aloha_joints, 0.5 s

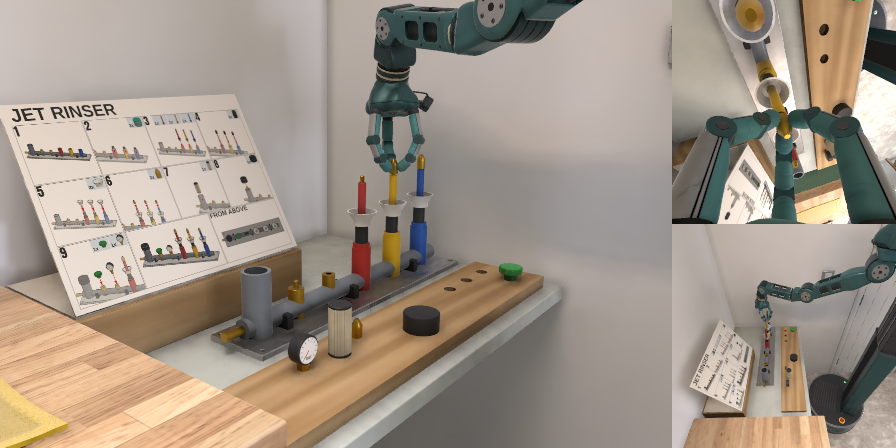R joints -1 54 41 -10 -72 -156, 650 10 200, -24 10 -97, -90 36 26, 11, tips 0 -13 152, 12 7 151, -13 7 151. Torso joints 810. Base. Camera -293 673 382, 84 -48 -25, -50 -87 0
[-0.022, 0.948, 0.714, -0.173, -1.260, -2.719, 0.08, 0.000, -0.013, 0.152, 0.012, 0.007, 0.151, -0.013, 0.007, 0.151, 0.810, 0.000, 0.000, 0.000]

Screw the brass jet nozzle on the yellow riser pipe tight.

[-0.028, 0.990, 0.627, -0.431, -1.605, -1.610, 0.07, 0.000, 0.010, 0.137, -0.015, -0.009, 0.129, 0.016, -0.010, 0.128, 0.810, 0.000, 0.000, 0.000]
